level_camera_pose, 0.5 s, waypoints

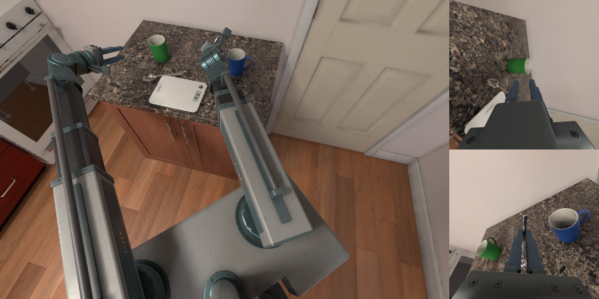R -45 543 753, -4 42 91, 76 60 -25, 7. L -404 543 710, 36 42 83, 16 -91 39, 22. Camera 714, 0 88 47, 100 0 0
R489636438496542591576560475007 L399636428536542583516409539022

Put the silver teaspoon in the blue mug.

R508626449536526590589518459000
